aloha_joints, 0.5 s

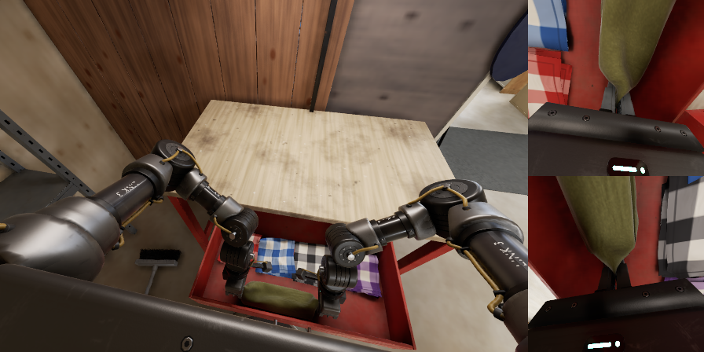R joints 68 15 -126 114 -57 -20 95, 238 -145 714, -28 0 -96, 96 0 -28, 5. L joints 68 11 -126 112 -57 -19 98, 238 118 714, -28 0 -96, -96 0 28, 5. Torso joints 766. Base. Camera 126 14 1457, 63 12 -77, 18 -98 0
[1.182, 0.190, -2.198, 1.958, -0.990, -0.331, 1.706, 0.05, 1.180, 0.264, -2.202, 1.991, -0.992, -0.354, 1.650, 0.04, 0.766, 0.000, 0.000, 0.000]

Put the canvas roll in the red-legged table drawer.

[1.162, 0.185, -2.206, 1.931, -0.982, -0.356, 1.689, 0.06, 1.158, 0.264, -2.209, 1.967, -0.978, -0.387, 1.628, 0.00, 0.766, 0.000, 0.000, 0.000]
